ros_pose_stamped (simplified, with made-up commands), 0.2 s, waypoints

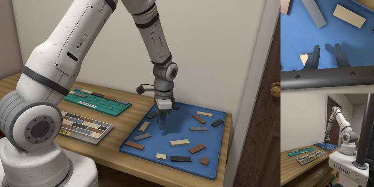R 504 -177 57, 1 1 -100, 87 49 1, 31. Base. Camera -263 -399 549, 84 34 -42, 39 -92 4
pose: {position: {x: 0.5036, y: -0.1771, z: 0.0565}, orientation: {x: 0.505, y: 0.863, z: 0.005, w: 0.002}}
gripper: {position: 0.0311}
base: {forward: 0.0000, left: 0.0000, turn_left: 0.000}

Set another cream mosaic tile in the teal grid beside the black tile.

pose: {position: {x: 0.4884, y: -0.2279, z: 0.0513}, orientation: {x: 0.474, y: 0.880, z: 0.000, w: 0.004}}
base: {forward: -0.0001, left: 0.0000, turn_left: 0.001}
